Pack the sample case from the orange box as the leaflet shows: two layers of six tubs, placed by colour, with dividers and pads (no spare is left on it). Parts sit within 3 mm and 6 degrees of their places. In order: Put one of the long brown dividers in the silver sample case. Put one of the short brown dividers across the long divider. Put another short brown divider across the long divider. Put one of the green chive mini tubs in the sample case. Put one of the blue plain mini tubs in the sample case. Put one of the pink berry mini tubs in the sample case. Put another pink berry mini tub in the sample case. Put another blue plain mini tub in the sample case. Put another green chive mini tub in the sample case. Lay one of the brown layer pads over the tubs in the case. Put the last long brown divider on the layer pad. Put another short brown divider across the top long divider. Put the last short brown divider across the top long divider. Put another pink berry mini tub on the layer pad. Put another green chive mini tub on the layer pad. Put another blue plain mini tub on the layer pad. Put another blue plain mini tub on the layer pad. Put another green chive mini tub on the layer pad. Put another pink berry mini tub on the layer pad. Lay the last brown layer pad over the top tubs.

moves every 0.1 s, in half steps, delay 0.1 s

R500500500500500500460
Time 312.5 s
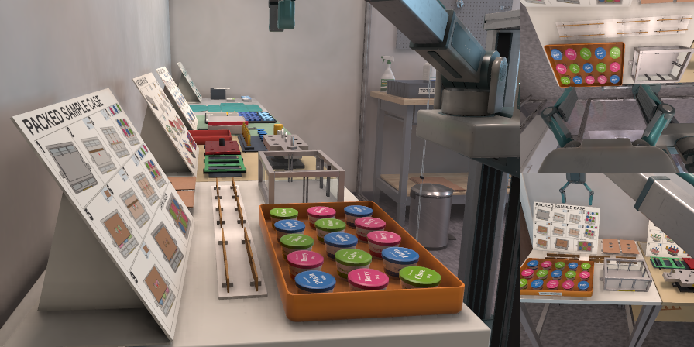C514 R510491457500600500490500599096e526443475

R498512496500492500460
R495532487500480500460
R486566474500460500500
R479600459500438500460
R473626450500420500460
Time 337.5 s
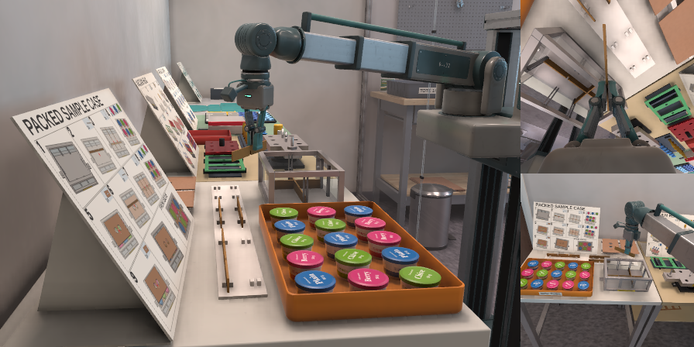C514 R501550522499600504421497562002e521496533

R602488470494584501500
R602494470494584501500
R598500472496582499500
R577510479498566499500
R551518486498544499500
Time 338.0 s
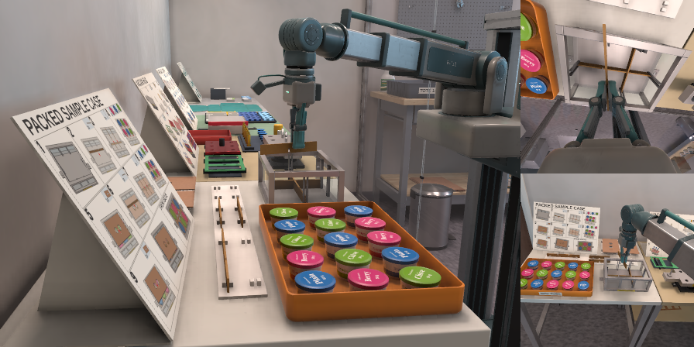C514 R525548515499600501476499597002e543494530

R524516492498522499500
R509508497498510499500
hold
hold
hold
R500504500
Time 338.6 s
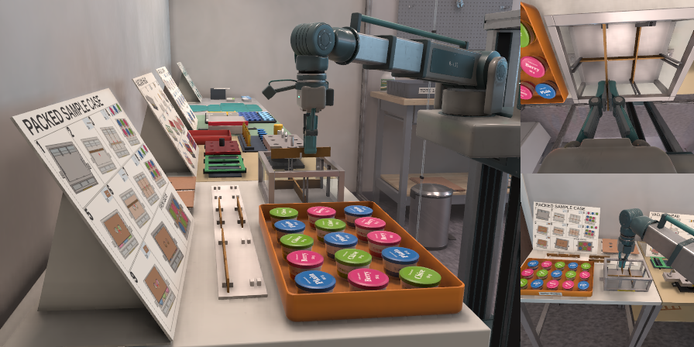C514 R529551514500600500490500600002e549496529

R500512500
R500530500
R500548500
R500568500
R500578500
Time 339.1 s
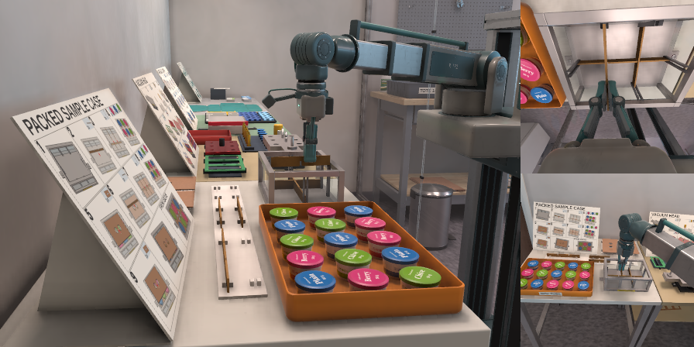C514 R529557514500600500490500600002e549501529

R500576500
R500566500
R500546500
R500526500
hold
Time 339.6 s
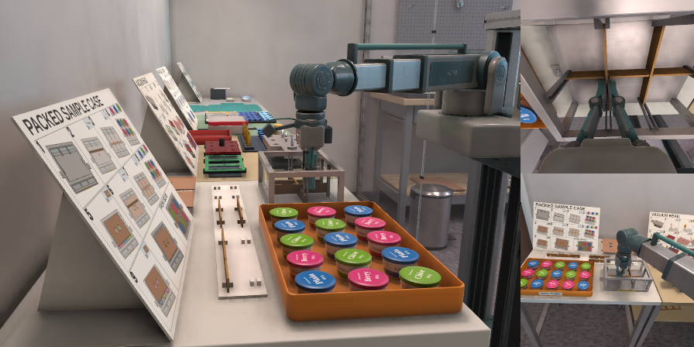C514 R529572514500600500490500600002e549514529

hold
R500500500
hold
hold
R500500500500500500510
hold
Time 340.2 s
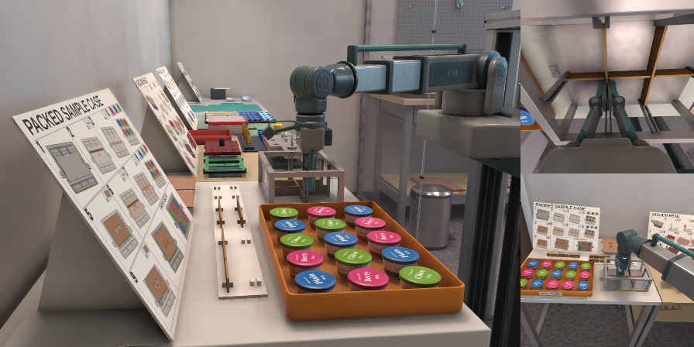C514 R529572514500600500490500600002e549515529

hold
hold
hold
hold
R500482500
R500460500
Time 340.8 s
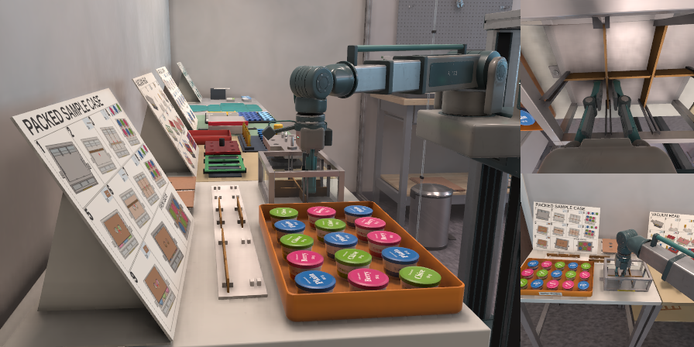C514 R529572514500600500490500600016e549515529

R499424494500496500500
R496400485500492500500
R481404449500478500500
R468428411500462500500
R456462379500452500500
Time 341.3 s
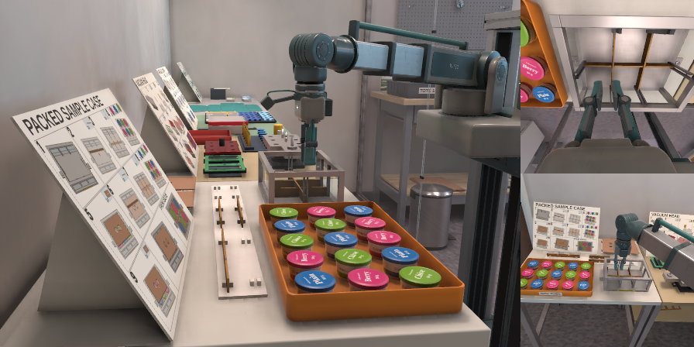C514 R528554508500600500482500598016e548501526

R454488368500446500540
R454510365500446500540
R454526368500446500540
R458548380500452500540
R465564399500458500500
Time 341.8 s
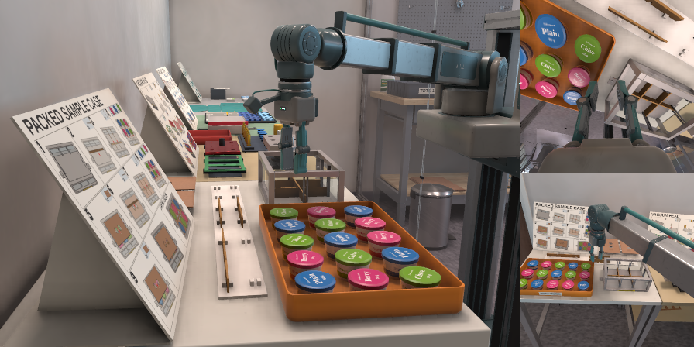C514 R517554478500600500443500582038e536498499

R477564434499472502500
R487554465499484502500
R496532488
R499514497498498499500
hold
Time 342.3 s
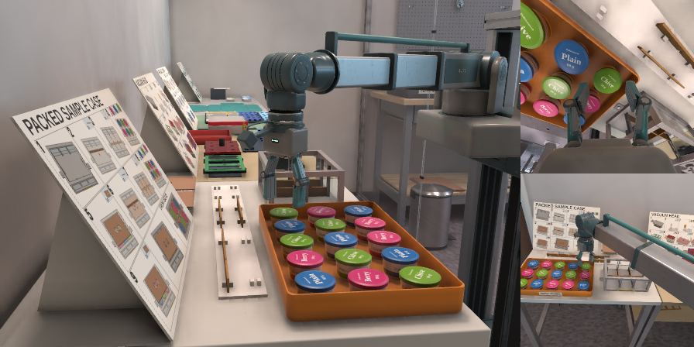C514 R513566467500600500430500571060e531509485

hold
hold
R501516503
R501530503
R501532503
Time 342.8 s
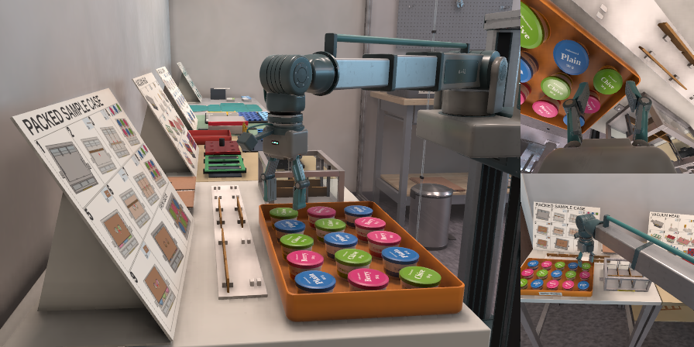C514 R513567467500600500430500571060e530510485

R500522500
hold
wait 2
R500500500500500500489
hold
hold
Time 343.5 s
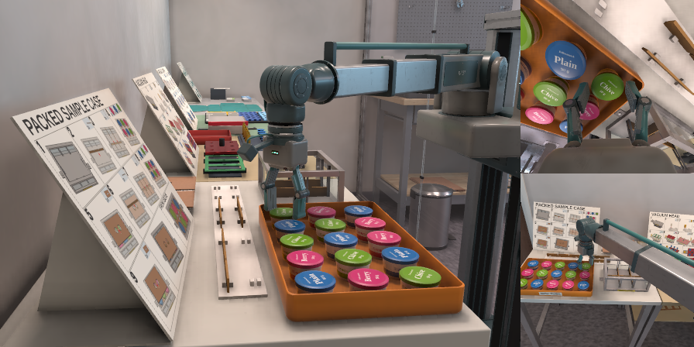C514 R513571467500600500430500571060e530514485

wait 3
R500500500500500500496
hold
hold
R500484500
R499462502
R500424507502504501500
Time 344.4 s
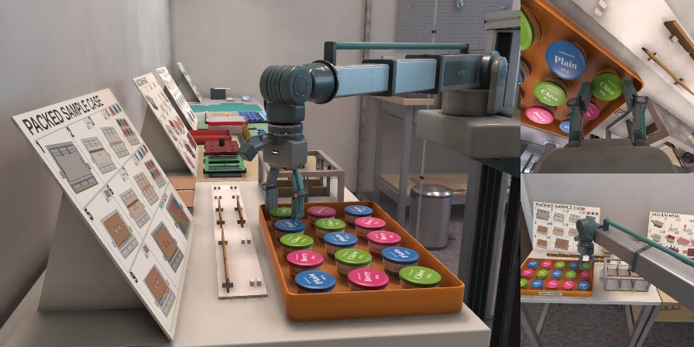C514 R513571467500600500430500571053e530513485

R501396520502510501500
R502388550500520500500
R505402583500530500500
R506432613500540500500
R506460630500546500500
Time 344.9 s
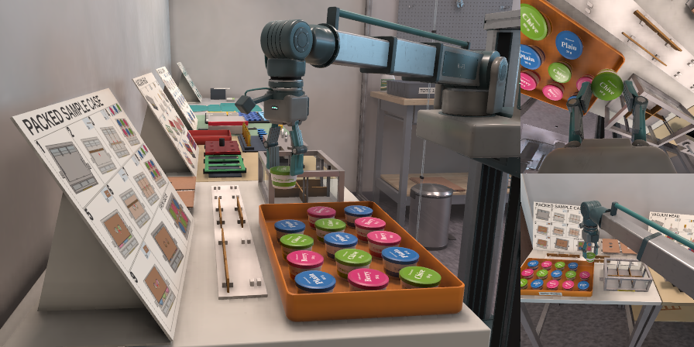C514 R513550475500600500438500579053e531495493

R508482638500550500500
R507496640500550500500
R506506637500548500500
R505510629500546500500
R505512600501536498500
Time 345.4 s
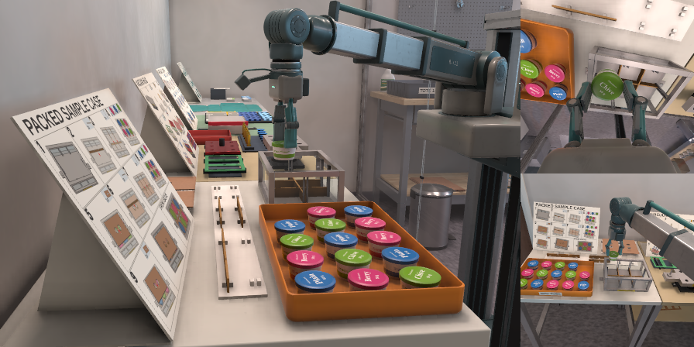C514 R515545506500600499472500596053e535491522

R503512567503524499500
R502508533503512499500
R501504513
hold
hold
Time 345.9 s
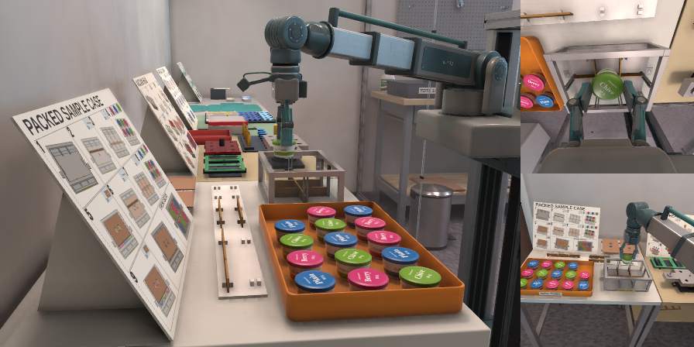C514 R516547521500600500490500600053e536493535

hold
R498516499
R498536499
R498558499
R500572500499500502500
R499576502
